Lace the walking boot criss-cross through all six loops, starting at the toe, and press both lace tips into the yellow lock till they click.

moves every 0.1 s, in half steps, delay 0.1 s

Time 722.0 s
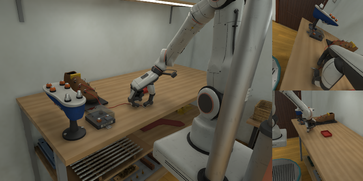C522 R513614472500600501404500472008t524545655i525588656m509562606r486557594l470556585e573481414

R506502503i498508504
R511498509t500503500i499502503
R508498509t500505500i500496501
Rt500505500i501493499
Ri501492498
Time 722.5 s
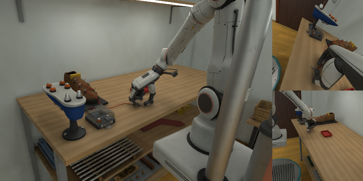C522 R514614473500600501404500471003t524550655i525587658m509562605r486557594l470556585e573481414

Rt500502500i501493499
Ri501494499
Rt500503500i501494500
Rt500503500i501495500
Rt500504500i500495500
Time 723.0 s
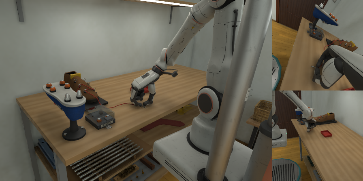C522 R514614473500600501404501471000t524553655i527577657m509562605r486557594l470556585e573481414

Rt500504500
Rt500505500i500496499
Rt500505499i501495498
R501496499t500501499i500497499
R501484499t501504497i501495497m500500497r500500497l500500497
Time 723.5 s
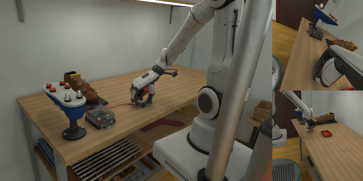C522 R514614473500600501404501471000t524557656i526574657m509562605r486557594l470556585e573481414

R501472499m500499495r500500496l501500496
R500466500t501504498i501497498r500500496
R500468500m500500495r500500496l501501496
R501480499l500501497
Ri500497499m500501497r499501497
